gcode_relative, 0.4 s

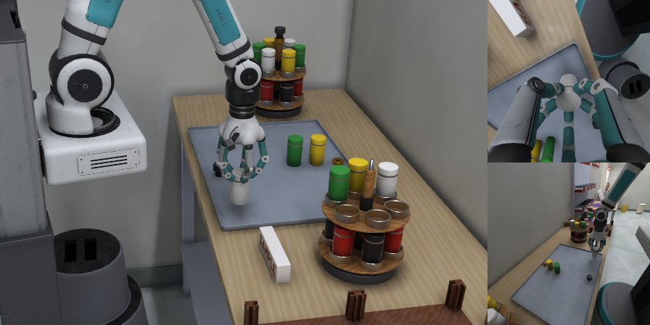R 407 -14 114, 0 0 -100, 1 100 0, 35, tips 0 -25 146, 24 -7 146, 15 21 146, -15 21 146, -25 -8 146. Base. Camera -131 -1327 873, 34 82 -46, 93 -37 3

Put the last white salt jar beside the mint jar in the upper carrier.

G91 G1 X16.5 Y-70.9 Z44.8 A-0.1 B-0.1 C-0.5 S20.4
